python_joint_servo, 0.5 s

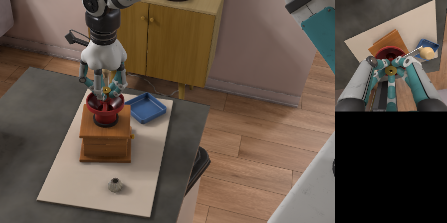R joints -5 42 82 0 56 140, 684 51 199, 0 0 -100, -70 -71 0, 22, tips 0 -19 146, 17 -7 145, 12 14 145, -11 17 146, -19 -5 145. Torso joints 863. Camera 68 660 868, 43 -63 -65, -78 -62 7
arm.servo_j([-0.081, 0.736, 1.426, -0.003, 0.976, 2.435])
arm.gripper.move(0.022)
arm.move_thumb(0.000, -0.019, 0.146)
arm.move_index(0.017, -0.007, 0.145)
arm.move_middle(0.012, 0.014, 0.145)
arm.move_ring(-0.011, 0.017, 0.146)
arm.move_little(-0.019, -0.005, 0.145)
torso.move(0.863)

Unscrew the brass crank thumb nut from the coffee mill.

arm.servo_j([-0.079, 0.733, 1.423, 0.000, 0.987, 1.468])
arm.gripper.move(0.007)
arm.move_thumb(0.000, -0.006, 0.139)
arm.move_index(-0.001, -0.002, 0.135)
arm.move_middle(-0.001, 0.001, 0.135)
arm.move_ring(-0.001, -0.001, 0.135)
arm.move_little(0.000, 0.000, 0.134)
